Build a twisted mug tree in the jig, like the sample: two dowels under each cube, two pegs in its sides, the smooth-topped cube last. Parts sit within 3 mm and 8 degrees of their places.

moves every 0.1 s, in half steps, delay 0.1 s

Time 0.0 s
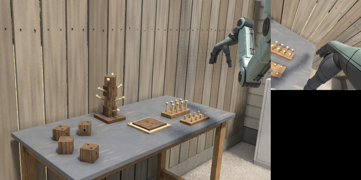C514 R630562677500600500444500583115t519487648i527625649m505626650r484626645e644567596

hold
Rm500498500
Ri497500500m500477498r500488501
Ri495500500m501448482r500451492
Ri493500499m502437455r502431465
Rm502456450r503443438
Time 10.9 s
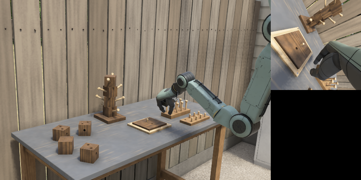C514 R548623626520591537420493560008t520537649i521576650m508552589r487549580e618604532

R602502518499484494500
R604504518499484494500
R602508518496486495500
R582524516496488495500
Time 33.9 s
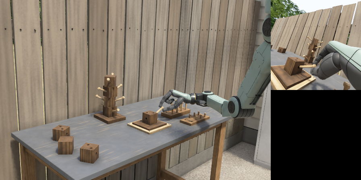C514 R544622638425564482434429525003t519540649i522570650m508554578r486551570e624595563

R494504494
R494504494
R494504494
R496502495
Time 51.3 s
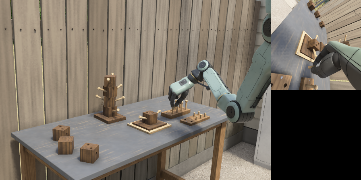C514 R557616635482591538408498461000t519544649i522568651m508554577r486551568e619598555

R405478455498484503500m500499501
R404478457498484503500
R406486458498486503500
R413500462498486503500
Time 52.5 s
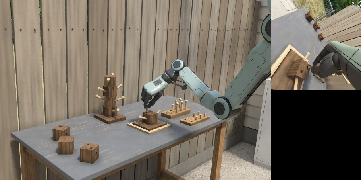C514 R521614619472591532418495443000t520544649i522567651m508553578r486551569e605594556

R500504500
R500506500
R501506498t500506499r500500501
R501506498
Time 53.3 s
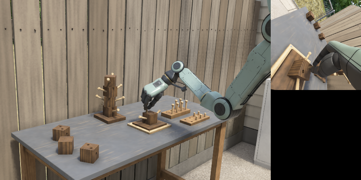C514 R521616619472591532418495443000t519544649i522567651m508553578r486551570e605594556

R500506500
R500508500
R500508500
hold
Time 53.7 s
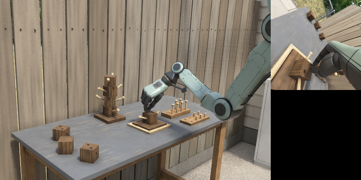C514 R521618619472591532418495444000t519544649i522567651m508553578r486551570e606595555

hold
hold
R500500500t502505498i501494498
R500502500t501502499i501497499
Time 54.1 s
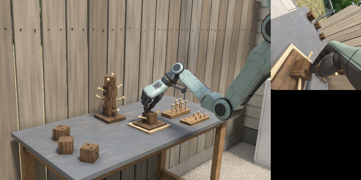C514 R521618619472591532418495444000t519544649i522567651m508553578r486551570e606595555

Rt499500500i500501500
Rt499500500
Rt500499500
Ri499501500
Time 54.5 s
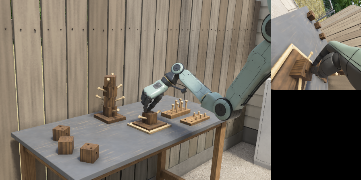C514 R521619619472591532418495443000t519543649i522569651m508553578r486551570e606595555

Rt500498500i499502500
Rt500495500i499506500m500500502r500499501
Rt500494500i499507500m500501504r500498505
Rm500500505r500499506
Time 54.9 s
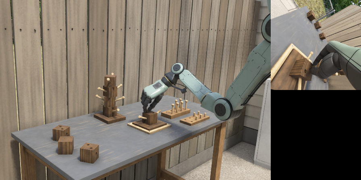C514 R521619619472591532418495444004t519539649i521572651m508553580r487550571e606595555

Ri500502500m500501505r500499506
Rm500500503r500499504
Rm500500503r500499503
Rm500500503r500500502
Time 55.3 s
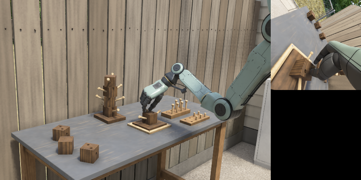C514 R521619619472591532418495443010t519536649i521576651m508554585r487548578e606595555

hold
Rm500500502
hold
Rm500499501
R503484499m500499501
R509464501
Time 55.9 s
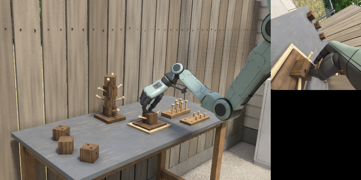C514 R521618619472591532418495443009t519536649i521576651m508553589r487548580e606595555

R537458509501504498500
R571468518501506498500
R591490524501506498500
R600508529501506498500
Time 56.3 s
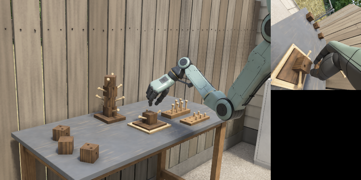C514 R532611621473590534416495446009t519536649i521576651m508552589r487548580e609595556

R601518530499506497500
R600518532499508497500
R599520531500508496500
R599522531502506497500
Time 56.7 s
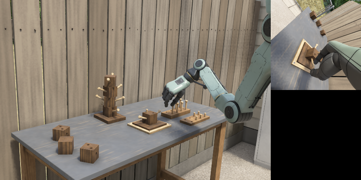C514 R554614628476591535413496450009t519536649i521576651m508552589r487548580e618598555

R599524531502506497500
R601526530500508496500
R599526531500508496500
R596530531502508497500
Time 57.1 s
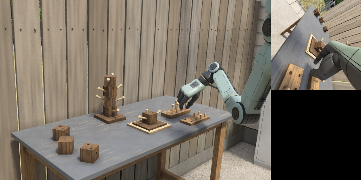C514 R577619634480591537411498455009t519536649i521576651m508552589r487548580e626599553

R580540526501506498500
R561550519499504497500
R535548512
R511542505501502498500
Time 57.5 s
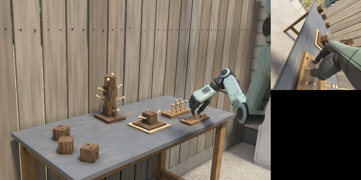C514 R593629640482591538409499458009t519536649i521576651m508552589r487548580e632600553

R501526498
hold
R500500500
hold
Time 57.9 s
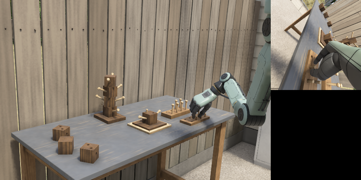C514 R593633640482591539409500459009t519536649i521576651m508552589r487548580e632600552

Rt500502500i500497500
Rt500506500i500494500
R500500500t500506500i500493500
R500502500t500506500i501493500
Rt500506500i501493500
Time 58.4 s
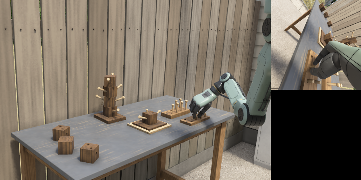C514 R593633640482591539409500459002t519541649i521571651m508552589r487548580e632600552

Rt501502499i501495499
Rt501506498i501492497m500500499r500500499
Rt502511496i502488495m500499496r500500496
Rt502516495i502490495
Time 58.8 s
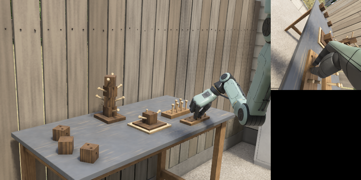C514 R593634640482591539409500459000t519541649i522565651m508552589r487548579e632600552

Rm500500496r500500496
Ri502488495m500500496r500500497
R500498500t502511497i502488496m500500496r500500497
R498482499t502509497i502490497m500500496r500501497
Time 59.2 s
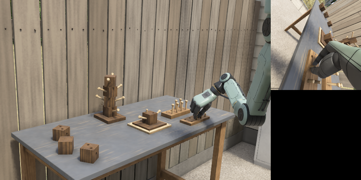C514 R593634640482591538409500459000t519544648i522567650m508552584r487548574e632600552

R494462499t501508497i501491497m500500496r500501497
R470450491500496500500t502507498i501492497m500500496r500501497
R443448481499490502500m500501497r500501497
R423454473499486502500i501493498
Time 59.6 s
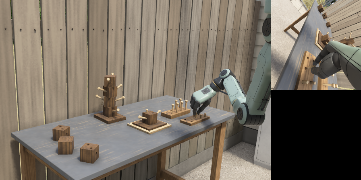C514 R591626639482591538409500458000t519543648i522567650m508552578r487550570e631600553

R411464469497486501500t502507498i501494498m500502499r500502499
R406470470496486502500m500501500r500501500
R404470469498484503500
R404474469498484503500t501506498m500500501
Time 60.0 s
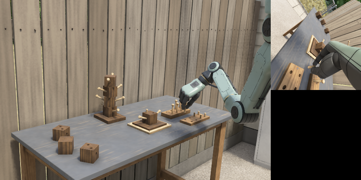C514 R572618633478591535414499449000t520543648i522567650m508554577r487551568e625598556

R404476469498484503500
R404476469498484503500t501506499r500500501
R406476470498484503500
R406486470498484503500m500499501
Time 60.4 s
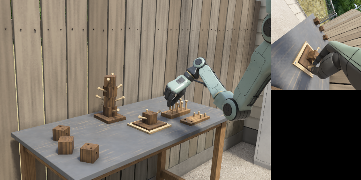C514 R550612625472591531421497439000t520543648i522567650m508554577r487551569e616596559

R409496472498486503500i500495498
R435514479498490503500
R467528489
R490524496501498503500
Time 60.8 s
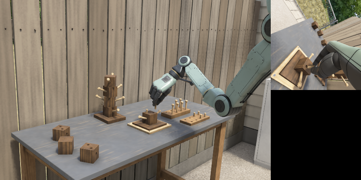C514 R531611619468591526428495431000t520543649i522567650m508553578r486551570e607592561

hold
hold
hold
R500502500
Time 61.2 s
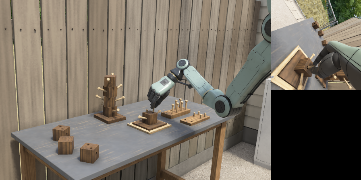C514 R530614619467591526429494430000t520543649i522567650m508553578r486551570e608593560

R498502499
R498504499
R498504499
R500504500
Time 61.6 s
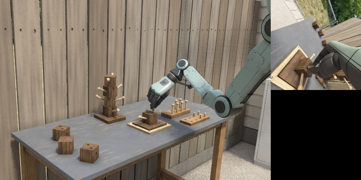C514 R529615619467591526429494430000t520543649i522567650m508553578r486551570e608593560

R500506500
R500506500
R500506500
R500506500
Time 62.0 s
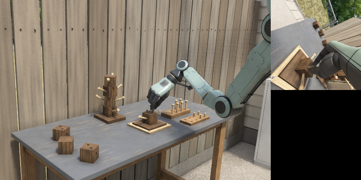C514 R529616619467591526429494430000t520543649i522567650m508553578r486551570e608593559

R500506500
R500506500
R500506500
R500506500
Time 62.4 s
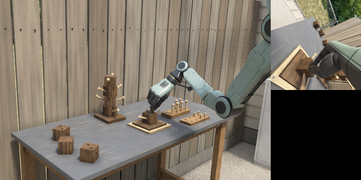C514 R529618619467591526429494430000t520543649i522567650m508553578r486551570e608594559

R500504500
R500502500
hold
hold
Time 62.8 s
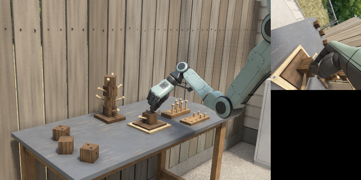C514 R529619619467591526429494430000t520543649i522567650m508553578r486551570e608594559

hold
R500502500t500503499i500497499
Rt500501500i500499500
Rt500499500i500501500
hold
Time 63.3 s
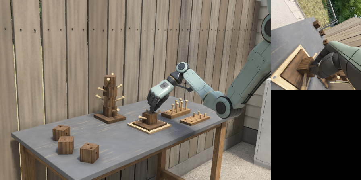C514 R529619619467591526429494430000t519542649i522568650m508553578r486551570e608594559

Rt500499500i500501500
Rt501499500i500501500
Rt500495500i499505500
Rt500495500i499506500m500499504r500498504
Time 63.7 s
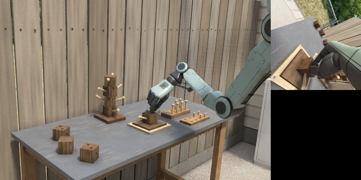C514 R529619619467591526429494430001t520541649i522569650m508553578r486551570e608594559

Rm500497505r500499506
Ri500503500m500500508r500499506
Rr500499506
Rm499502504
